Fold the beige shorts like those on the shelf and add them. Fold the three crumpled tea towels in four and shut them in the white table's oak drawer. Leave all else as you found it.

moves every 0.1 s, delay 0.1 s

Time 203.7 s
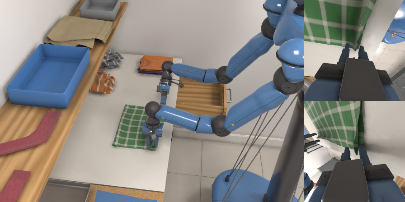C538 R520826650489579439508562578030e601774657 L506826576500600500599500486031e581770550

R501485509506501499500 L504486499
R501483510510501499508 L503483500500500500508
R502481510512500499500 L503479500
R501480510511500498500 L503477500500500500510
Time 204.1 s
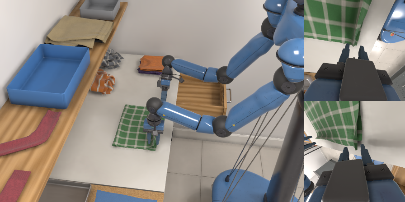C538 R521819654489586450510551586038e602774656 L507819576500600500599500486031e582770550

R501483509508500498500 L502481500
R500487507505500499500 L501486500
R500493503503500500500 L500492500
hold
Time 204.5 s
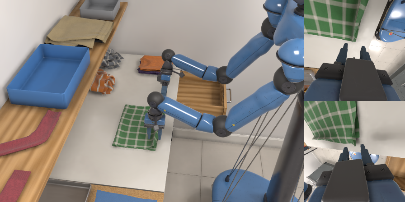C538 R521813657491590458511543590038e601773655 L508813576500600501599500486041e582770550

hold
hold
R500500498500500500503 L498500502500502501500
R499500496501500500505 L495500504500505502503
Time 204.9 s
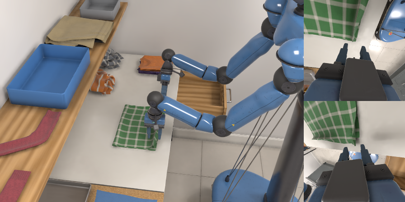C538 R521813657491590458511542590038e601774655 L508812576500600500599500486041e582770550

R499501493502500500500 L492499507499509503500
R498501491502500500507 L490499509499512503505
R498500489503500500500 L488499510499513504500
R497499489503500501503 L487499511499514505508
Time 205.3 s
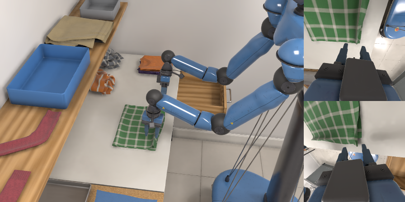C538 R520813654491592461511540591045e601774654 L504812579496600500596504472045e580768552

R497500488503500501500 L487498511500515505500
R498500488503500500503 L487498512500515505500
R498500488503500500500 L487499512499514505500
R497500489503501500500 L487499512499514505505
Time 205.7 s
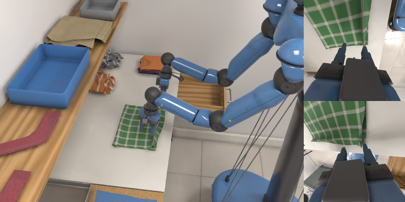C538 R519813648490593466511535593051e601774651 L498812584489599501586510451049e578766554

R497500488503500500500 L487498512499515505500
R498500489503500500505 L487498511499515505503
R498500488503500501500 L487499511499514505500
R498500488503500501500 L487498512500514505500
